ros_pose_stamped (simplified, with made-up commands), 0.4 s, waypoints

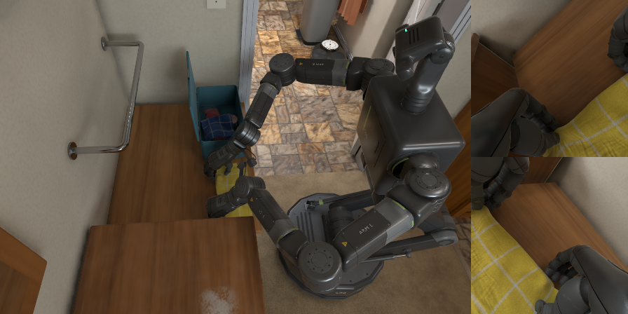R 579 -38 20, 2 -4 -100, 94 34 0, 37, tips 15 21 124, 21 73 125, 4 73 125, -12 74 122, -28 76 110. L 571 134 30, -7 -1 -100, -100 -5 7, 0, tips 14 -37 125, 22 -51 126, 3 -49 126, -13 -47 122, -28 -49 109. Base. Camera 544 628 1021, -2 -60 -80, -100 -1 3
right_pose: {position: {x: 0.5792, y: -0.0378, z: 0.0196}, orientation: {x: 0.572, y: 0.820, z: -0.011, w: 0.020}}
right_gripper: {position: 0.0374}
right_thumb: {thumb_x: 0.0151, thumb_y: 0.0207, thumb_z: 0.1241}
right_index: {index_x: 0.0211, index_y: 0.0733, index_z: 0.1250}
right_middle: {middle_x: 0.0043, middle_y: 0.0730, middle_z: 0.1249}
right_ring: {ring_x: -0.0122, ring_y: 0.0742, ring_z: 0.1216}
right_little: {little_x: -0.0278, little_y: 0.0761, little_z: 0.1096}
left_pose: {position: {x: 0.5707, y: 0.1339, z: 0.0298}, orientation: {x: 0.724, y: -0.688, z: -0.021, w: 0.026}}
left_gripper: {position: 0.0000}
left_thumb: {thumb_x: 0.0144, thumb_y: -0.0371, thumb_z: 0.1252}
left_index: {index_x: 0.0223, index_y: -0.0513, index_z: 0.1257}
left_middle: {middle_x: 0.0033, middle_y: -0.0491, middle_z: 0.1265}
left_ring: {ring_x: -0.0127, ring_y: -0.0471, ring_z: 0.1215}
left_little: {little_x: -0.0279, little_y: -0.0487, little_z: 0.1093}
base: {forward: 0.0000, left: 0.0000, turn_left: 0.000}

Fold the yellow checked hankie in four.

right_pose: {position: {x: 0.5789, y: -0.0379, z: 0.0163}, orientation: {x: 0.572, y: 0.820, z: -0.011, w: 0.020}}
right_gripper: {position: 0.0379}
right_thumb: {thumb_x: 0.0153, thumb_y: 0.0204, thumb_z: 0.1242}
right_index: {index_x: 0.0212, index_y: 0.0725, index_z: 0.1253}
right_middle: {middle_x: 0.0043, middle_y: 0.0732, middle_z: 0.1249}
right_little: {little_x: -0.0277, little_y: 0.0763, little_z: 0.1096}
left_pose: {position: {x: 0.5707, y: 0.1338, z: 0.0298}, orientation: {x: 0.724, y: -0.689, z: -0.021, w: 0.026}}
left_thumb: {thumb_x: 0.0184, thumb_y: -0.0666, thumb_z: 0.1126}
left_index: {index_x: 0.0196, index_y: -0.0360, index_z: 0.1189}
left_middle: {middle_x: 0.0047, middle_y: -0.0395, middle_z: 0.1213}
left_ring: {ring_x: -0.0127, ring_y: -0.0479, ring_z: 0.1215}
left_little: {little_x: -0.0276, little_y: -0.0495, little_z: 0.1094}
base: {forward: 0.0001, left: 0.0000, turn_left: 0.000}
